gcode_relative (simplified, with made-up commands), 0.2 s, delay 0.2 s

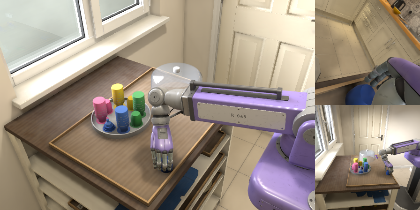R 446 156 51, 1 1 -100, -63 77 0, 58, tips 15 11 122, 22 84 123, 4 84 123, -13 84 120, -28 86 105. Base. Camera 37 760 856, 47 -64 -61, -82 -57 -3

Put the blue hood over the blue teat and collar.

G91 G1 X0.3 Y-0.1 Z-3.6 A0.0 B0.0 C0.0 S58.0
